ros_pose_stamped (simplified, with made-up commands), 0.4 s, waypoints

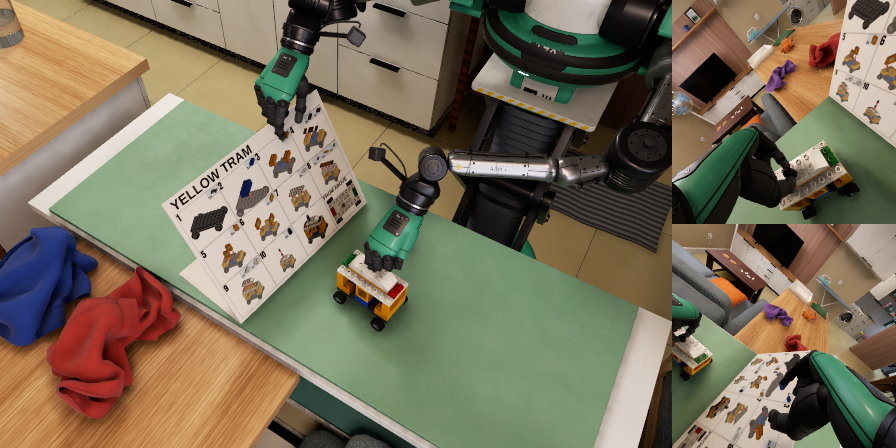R 501 -338 333, 0 0 -100, 100 0 0, 23, tips 15 20 124, 15 73 126, 7 44 74, -10 40 66, -21 39 60. L 569 -96 158, 0 -2 -100, -99 11 0, 4, tips 15 -33 124, 16 -58 125, 7 -45 63, -10 -43 56, -22 -42 51. Base. Camera 1111 146 1017, -53 -33 -78, -53 85 0
right_pose: {position: {x: 0.5007, y: -0.3377, z: 0.3333}, orientation: {x: 0.707, y: 0.707, z: -0.001, w: 0.001}}
right_gripper: {position: 0.0231}
right_thumb: {thumb_x: 0.0153, thumb_y: 0.0202, thumb_z: 0.1241}
right_index: {index_x: 0.0151, index_y: 0.0730, index_z: 0.1258}
right_middle: {middle_x: 0.0067, middle_y: 0.0436, middle_z: 0.0741}
right_ring: {ring_x: -0.0101, ring_y: 0.0404, ring_z: 0.0659}
right_little: {little_x: -0.0213, little_y: 0.0390, little_z: 0.0598}
left_pose: {position: {x: 0.5694, y: -0.0962, z: 0.1580}, orientation: {x: 0.666, y: -0.746, z: 0.009, w: 0.007}}
left_gripper: {position: 0.0038}
left_thumb: {thumb_x: 0.0153, thumb_y: -0.0330, thumb_z: 0.1241}
left_index: {index_x: 0.0158, index_y: -0.0582, index_z: 0.1250}
left_middle: {middle_x: 0.0066, middle_y: -0.0454, middle_z: 0.0630}
left_ring: {ring_x: -0.0103, ring_y: -0.0431, ring_z: 0.0557}
left_little: {little_x: -0.0219, little_y: -0.0416, little_z: 0.0509}
base: {forward: 0.0000, left: 0.0000, turn_left: 0.000}

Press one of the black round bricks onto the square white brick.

right_pose: {position: {x: 0.5007, y: -0.3376, z: 0.3334}, orientation: {x: 0.707, y: 0.707, z: -0.001, w: 0.001}}
right_gripper: {position: 0.0233}
right_thumb: {thumb_x: 0.0152, thumb_y: 0.0203, thumb_z: 0.1241}
right_index: {index_x: 0.0151, index_y: 0.0728, index_z: 0.1258}
right_middle: {middle_x: 0.0067, middle_y: 0.0437, middle_z: 0.0743}
right_ring: {ring_x: -0.0101, ring_y: 0.0405, ring_z: 0.0655}
right_little: {little_x: -0.0216, little_y: 0.0390, little_z: 0.0592}
left_pose: {position: {x: 0.5694, y: -0.0961, z: 0.1546}, orientation: {x: 0.666, y: -0.746, z: 0.009, w: 0.007}}
left_gripper: {position: 0.0000}
left_thumb: {thumb_x: 0.0161, thumb_y: -0.0468, thumb_z: 0.1196}
left_index: {index_x: 0.0178, index_y: -0.0453, index_z: 0.1200}
left_middle: {middle_x: 0.0066, middle_y: -0.0455, middle_z: 0.0630}
left_ring: {ring_x: -0.0106, ring_y: -0.0434, ring_z: 0.0555}
left_little: {little_x: -0.0215, little_y: -0.0415, little_z: 0.0509}
base: {forward: 0.0000, left: -0.0001, turn_left: 0.000}
